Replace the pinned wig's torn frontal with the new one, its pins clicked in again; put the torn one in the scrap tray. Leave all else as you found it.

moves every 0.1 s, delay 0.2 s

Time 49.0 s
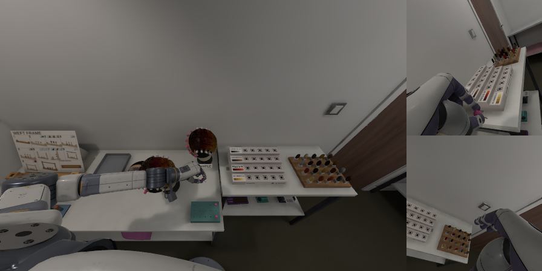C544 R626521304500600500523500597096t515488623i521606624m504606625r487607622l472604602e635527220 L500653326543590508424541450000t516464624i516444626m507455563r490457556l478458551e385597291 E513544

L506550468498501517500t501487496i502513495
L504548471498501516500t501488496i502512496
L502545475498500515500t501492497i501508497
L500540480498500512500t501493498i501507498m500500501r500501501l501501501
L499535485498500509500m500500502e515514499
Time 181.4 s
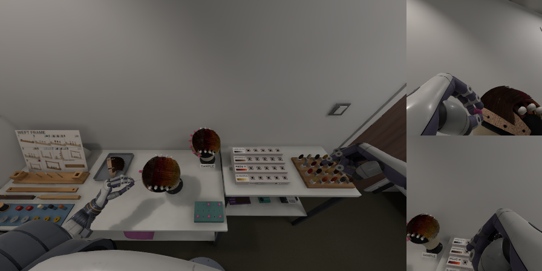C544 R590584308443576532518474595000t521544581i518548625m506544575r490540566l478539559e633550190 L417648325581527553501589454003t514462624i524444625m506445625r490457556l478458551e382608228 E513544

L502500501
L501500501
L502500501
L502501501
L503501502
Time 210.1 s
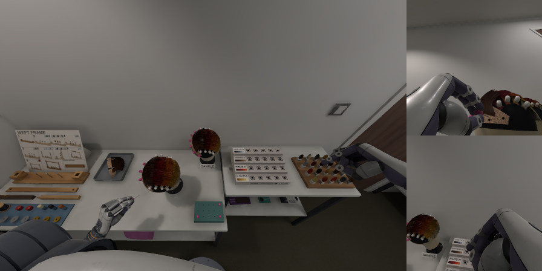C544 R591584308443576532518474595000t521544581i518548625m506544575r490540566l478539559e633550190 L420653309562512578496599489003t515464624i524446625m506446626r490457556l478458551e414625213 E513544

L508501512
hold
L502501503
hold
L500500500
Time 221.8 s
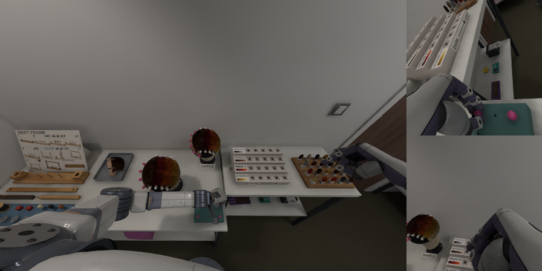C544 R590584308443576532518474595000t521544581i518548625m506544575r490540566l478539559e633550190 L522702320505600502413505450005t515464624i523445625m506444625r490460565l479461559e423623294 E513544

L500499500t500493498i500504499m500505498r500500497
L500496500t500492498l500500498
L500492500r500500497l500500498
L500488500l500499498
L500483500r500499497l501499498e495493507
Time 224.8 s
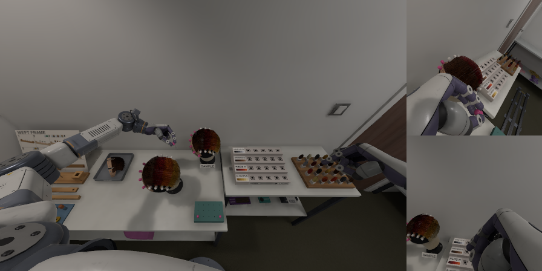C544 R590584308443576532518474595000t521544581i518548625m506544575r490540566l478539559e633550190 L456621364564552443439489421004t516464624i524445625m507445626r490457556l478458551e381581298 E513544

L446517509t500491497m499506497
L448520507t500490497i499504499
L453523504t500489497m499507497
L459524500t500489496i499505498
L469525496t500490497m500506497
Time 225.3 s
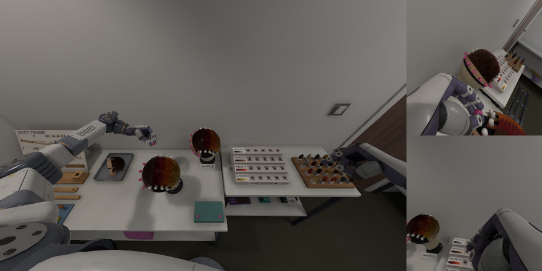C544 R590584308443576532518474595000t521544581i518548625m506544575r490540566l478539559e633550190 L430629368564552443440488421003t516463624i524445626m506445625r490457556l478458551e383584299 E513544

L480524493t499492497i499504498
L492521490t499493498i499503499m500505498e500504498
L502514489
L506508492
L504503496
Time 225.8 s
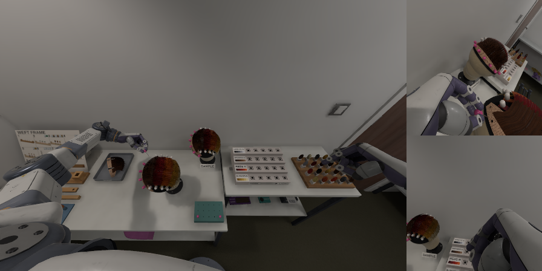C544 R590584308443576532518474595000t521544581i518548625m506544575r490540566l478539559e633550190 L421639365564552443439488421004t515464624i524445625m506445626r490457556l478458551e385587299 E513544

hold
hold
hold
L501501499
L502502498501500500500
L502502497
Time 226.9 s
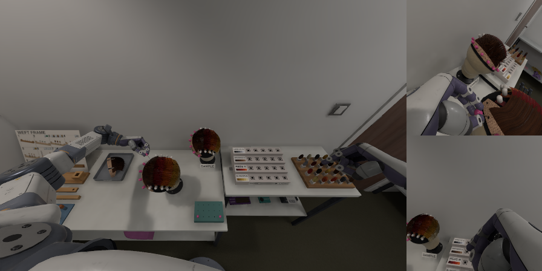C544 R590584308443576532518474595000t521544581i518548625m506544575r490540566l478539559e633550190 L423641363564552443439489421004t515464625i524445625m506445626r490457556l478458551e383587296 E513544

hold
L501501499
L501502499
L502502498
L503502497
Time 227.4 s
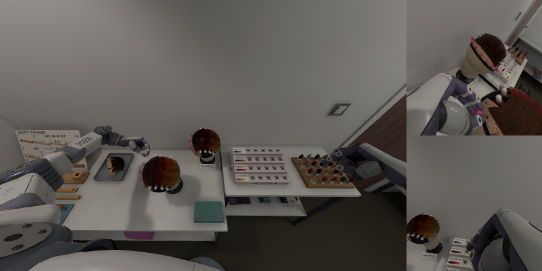C544 R590584308443576532518474595000t521544581i518548625m506544575r490540566l478539559e633550190 L424641362564552443439489421004t515464625i524445625m506445626r490457556l478458551e383587296 E513544

L503503496
L504503496
L504503497
L504503497
L500500500t500490497m500506497
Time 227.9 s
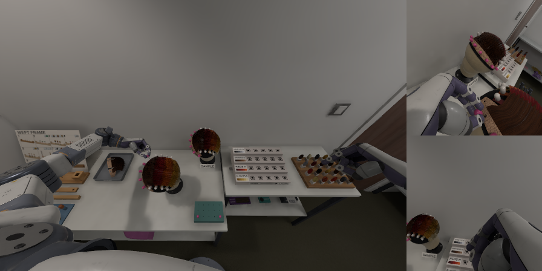C544 R591584308443576532518474595000t521544581i518548625m506544575r490540566l478539559e634550190 L425642361564552444440489421003t515464624i524445625m506445626r490457556l478458551e382587294 E513544

L499498501
hold
hold
hold
hold
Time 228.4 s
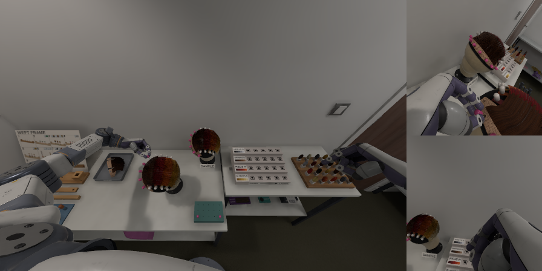C544 R590584308443576532518474595000t521544581i518548625m506544575r490540566l478539559e633550190 L425642361564552443439488421003t515463624i524445625m506445626r490457556l478458551e382587295 E513544

L499500501t500494498i500502499m500504498
L499500502t500499500i500501500m500501500
L498499503t500502500i500498500m500498500
L497498504t500504500i500496500m500496500
L495496505t500506500i500493500m500492500r500501501l500501501
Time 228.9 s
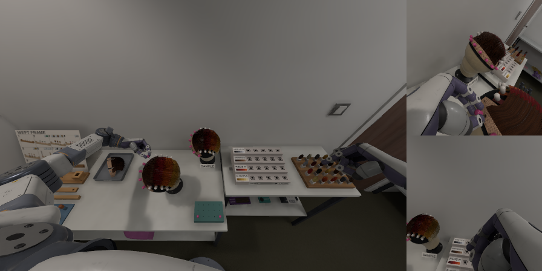C544 R590584308443576532518474595000t521544581i518548625m506544575r490540566l478539559e633550190 L425642361564552443439489421006t516465625i524444626m506444626r490457556l478458551e382587295 E513544

L494495506t500504500m500493500r500503503l500500503
L494495506t500502500m500496500r500502506l501502505
L495496505r500501504l500501503
Lr500500503l501502504
Lr500500502
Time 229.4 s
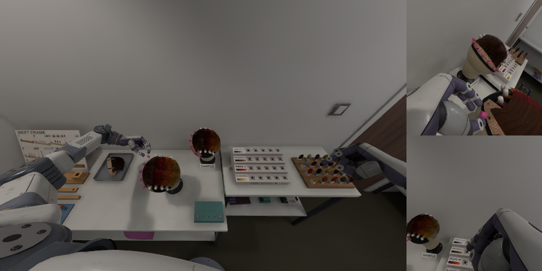C544 R590584308443576532518474595000t521544581i518548625m506544575r490540566l478539559e633550190 L423640364564552443439489421018t515470625i524438626m506437626r490460561l478460555e384587297 E513544

Lr500500502l501501503
Lr500500502
Lr500500502l500500502
Lt500494500i500506500m500506500r500500502
L500500500499500500500r500500502
Lt500494500i500506500m500506500
Lt500494499i499506499m500506499
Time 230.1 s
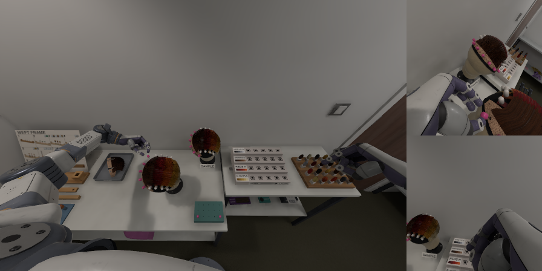C544 R590584308443576532518474595000t521544581i518548625m506544575r490540566l478539559e633550190 L422640364564552443439489421012t515467625i524440626m506440626r490460565l479461560e384587298 E513544

L503502498t499495500i500506500m500506500
L508507492t499495500i500505500m500506500
L511509489t500496500i500503500
L510508490t501494498i499504499m500504498r500500499l500500499
L508506492t501492497i499504498m500505497r500500498l500500498
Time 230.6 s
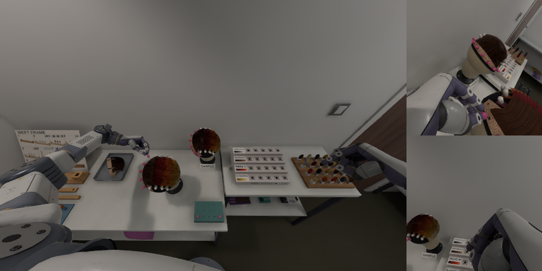C544 R590584308443576532518474595000t521544581i518548625m506544575r490540566l478539559e633550190 L424642362564552443439488421000t515459625i524449626m506448626r490460566l479461560e383588295 E513544

L508507492i498505498r500500497
L509508491t501491497i498506498m499506497r500500497l501500497
L511507491t501490497i498507498r500500497
L509506493t501489496i498507497m499506497l501499497
L507505495
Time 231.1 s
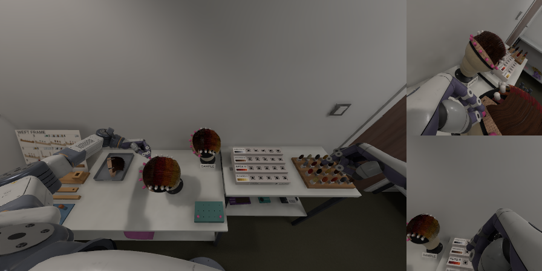C544 R591584308443576532518474595000t521544581i518548625m506544575r490540566l478539559e634550190 L427644360564552443440488421000t515457624i524449626m506450625r490460563l479461557e382588293 E513544

L507505495t502489496r500499498
Lt502486495i497508497m500508496l500499498
Lt502485494r500499498
L507504496
L504502498t502492496i499503498m500503497r500500501l501500501
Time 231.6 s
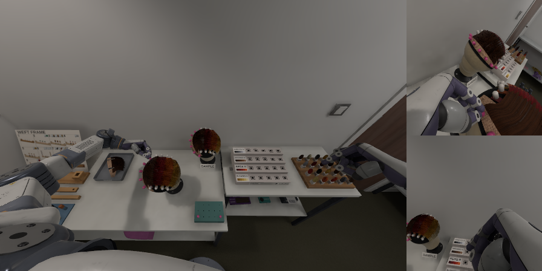C544 R591584308443576532518474595000t521544581i518548625m506544575r490540566l478539559e634550190 L427644359564552444440488421000t514456623i524449626m506450625r490459560l479460554e382588293 E513544

L501499502t501506500i501491501m500492499l501502503
L498496505t500515501i502487500m500485500r500501506l501503504
L496493508t500517502i501485501l500501505
L496487513502501501500i499491499
L502482516503501502500t500505500i499497499r500500502l500500501
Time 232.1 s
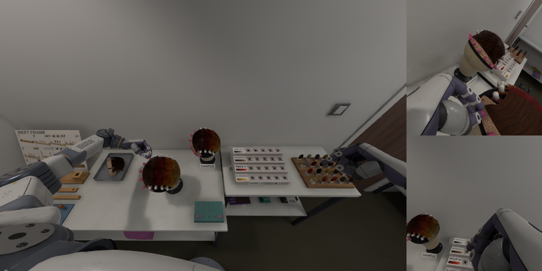C544 R590584308443576532518474595000t521544581i518548625m506544575r490540566l478539559e633550190 L426643361564552443439488421010t515464624i525440626m506440625r490460563l479462557e382588295 E513544

L518477515506502504500t500501500l500500501
L536476511508504505500t500499500
L550476506509504506500e496489503
L556479502509504506500e497489503
L559484497510504506500e499492504
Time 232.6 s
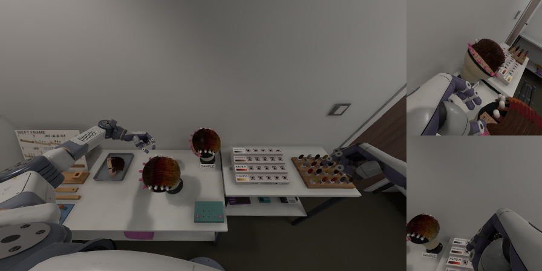C544 R591584308443576532518474595000t521544581i518548625m506544575r490540566l478539559e634550190 L434634367559560445437491423023t515472625i524435625m506435625r490460566l479461560e383584297 E513544

L560489494510504506500e502496505
L560492491510504506500
L560496488510504506500
L559500484510504506500
L558506481510504506500
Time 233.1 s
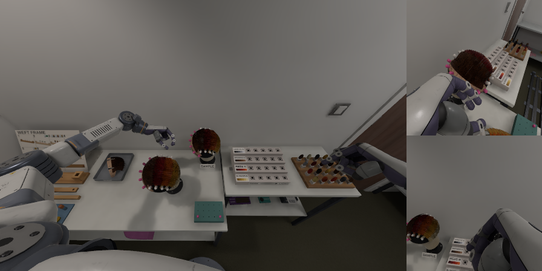C544 R591584308443576532518474595000t521544581i518548625m506544575r490540566l478539559e634550190 L462628365548574452432496427022t515472625i524435625m506435625r490460566l479461560e384582300 E513544

L556510478510505506500
L554514476510505506500e515503514
L551518472510505506500e516505513
L547522470510504506500
L543527468510504506500
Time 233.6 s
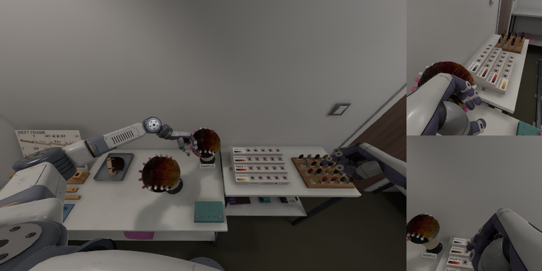C544 R590584308443576532518474595000t521544581i518548625m506544575r490540566l478539559e633550190 L489633355536585462427501432022t515472625i524435625m506435625r490460566l479461560e391584306 E513544

L541531466510504506500
L536533466510504506500
L532537464510504507500
L528540464510504506500
L525542463510504506500
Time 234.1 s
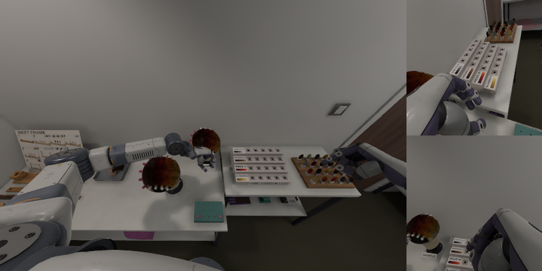C544 R590584308443576532518474595000t521544581i518548625m506544575r490540566l478539559e633550190 L508647339524594475422504438022t515472625i524435625m506435625r490460566l479461560e401594309 E513544

L521544463509504506500
L517545463509504506500
L513547464509504505500
L511548465509504505500
L507547468508503505500
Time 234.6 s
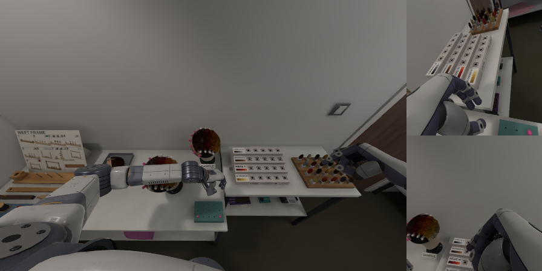C544 R590584308443576532518474595000t521544581i518548625m506544575r490540566l478539559e633550190 L519668322514598488417505444022t515472625i524435625m506435625r490460566l479461560e411610302 E513544

L505547469507503505500e514525476
L503543475507503504500e512521478
L501539480506503504500e511518480
L500534487504502502500e508514484
L500529493
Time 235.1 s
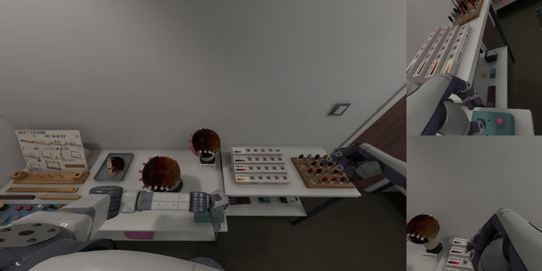C544 R590585308443576532518474595000t521544581i518548625m506544575r490540566l478539559e633550190 L522690308506600500414505450022t515472625i524435625m506435625r490460566l479461560e418622291 E513544

L499522498
L499517500
L500509501
hold
hold
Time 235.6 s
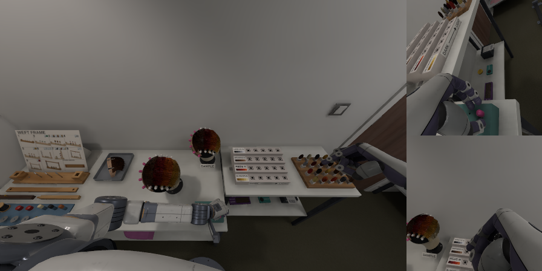C544 R590584308443576532518474595000t521544581i518548625m506544575r490540566l478539559e633550190 L521702305505600502413505451022t515472625i524435625m506435625r490460566l479461560e420626287 E513544

hold
Lt500494500i500504501m500505500
hold
L500501500t500494500i500505500m500505500
Lt500494500i500507500m500505500
Lt500494500i500507500m500505500
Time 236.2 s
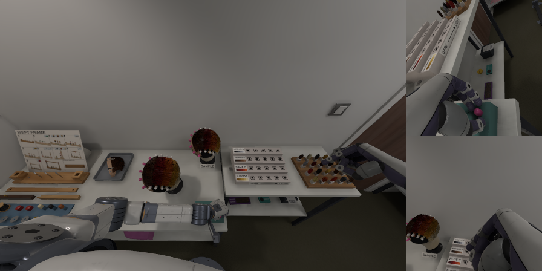C544 R590584308443576532518474595000t521544581i518548625m506544575r490540566l478539559e633550190 L521702305505600502413505451014t515467625i524438626m506439625r490460566l479461560e420626287 E513544

Lt501493500i500506500m500505500
Lt501492499m500501499
Lt501494498i499504499m500502499l500500499
Lt501490496i498505498m500504498r500500498l500500498
Lt501492497m500505498r500500497l501500497
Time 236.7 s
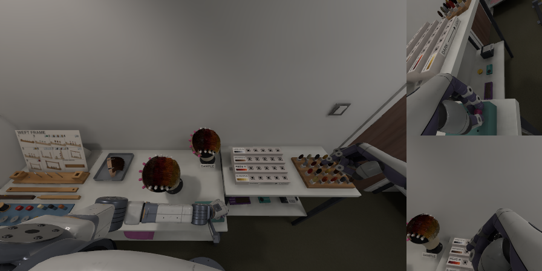C544 R590584308443576532518474595000t521544581i518548625m506544575r490540566l478539559e633550190 L522702305505600502413505451005t515463626i525444626m506443626r490460566l479461560e420626287 E513544

Lt501491497i499507498m500506498
Lr500500497l501499497
hold
L500499500t501487496i498507497m500507497r500500497l500500498
L500497500t502486496r500500497l500500498
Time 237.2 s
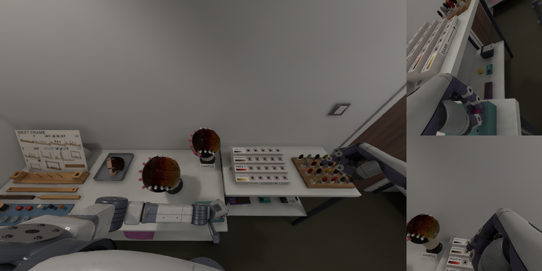C544 R590584308443576532518474595000t521544581i518548625m506544575r490540566l478539559e633550190 L521702305505600502413505451003t515462625i525445626m506443626r491460562l479461556e420626287 E513544

L500493500l500500498
L501488500r499499497l500499498
L500482500l500499498
L500474500m499508496
L500467505499498501500r500499499l500499499
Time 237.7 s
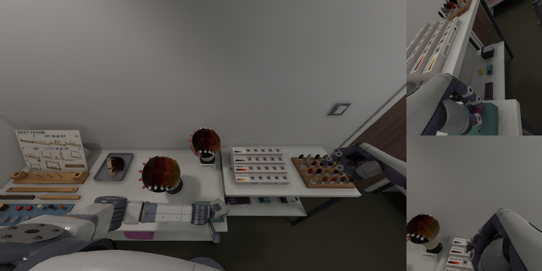C544 R590584308443576532518474595000t521544581i518548625m506544575r490540566l478539559e633550190 L521699305505600502413505451002t515462625i525446626m507443626r490460558l479460553e419625288 E513544

L500460513495496501500e495485521
L498455523492494501500e495479528
L495452530490493501500r500499499l500499499e494474531
L492452535489493501500
L490453537489492501500
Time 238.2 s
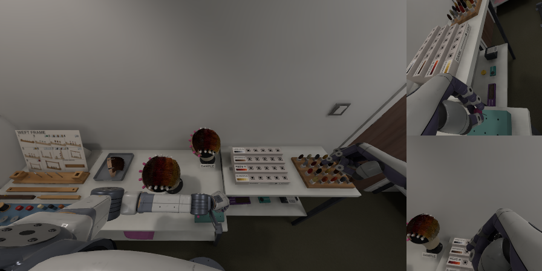C544 R590584308443576532518474595000t521544581i518548625m506544575r490540566l478539559e633550190 L521681311504600496416501445002t515462625i525446626m506444626r490459557l478459552e416617298 E513544

L486455539489492501500r499498499
L483457540489492501500
L479459541488492500500
L476461540488491501500
L473463541488491501500
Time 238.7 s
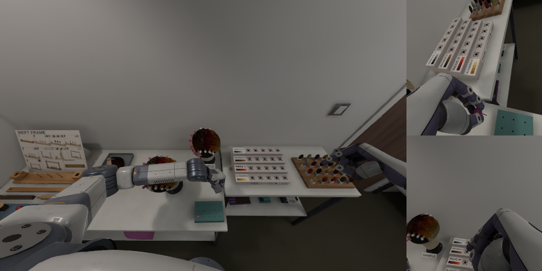C544 R590585308443576532518474595000t521544581i518548625m506544575r490540566l478539559e633550190 L515659329504598478424489436002t515462625i525446626m506444626r490457556l478458551e412604309 E513544

L470466541487491501500
L466469540487491501500
L463472539487491501500
L459475538487491501500
L457478537487491501500e489480504
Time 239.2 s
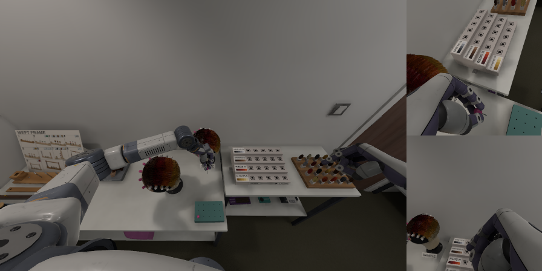C544 R590585308443576532518474595000t521544581i518548625m506544575r490540566l478539559e633550190 L500642347507591459435473429002t515462625i525446626m506444626r489457555l478458551e406592313 E513544

L454481535487491501500
L451485533487490501500
L448489531487490501500
L446493528487491501500
L444497526487491501500
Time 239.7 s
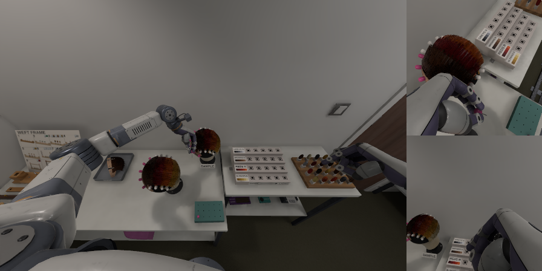C544 R590584308443576532518474595000t521544581i518548625m506544575r490540566l478539559e633550190 L479632364514580442447457427002t515462625i525446626m506444626r489457555l478458551e401584315 E513544

L443501523488491502500
L443505519488491502500
L444508515487491501500
L447511510488491501500
L452514505489492501500
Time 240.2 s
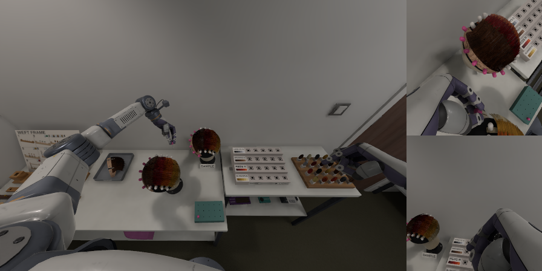C544 R590584308443576532518474595000t521544581i518548625m506544575r490540566l478539559e633550190 L452631375523567429459441431002t515462625i525446626m506444626r489457555l478458551e402582316 E513544

L462517498490493502500
L474518492492494501500
L485516487494496501500
L495512486e487503490
L501507489
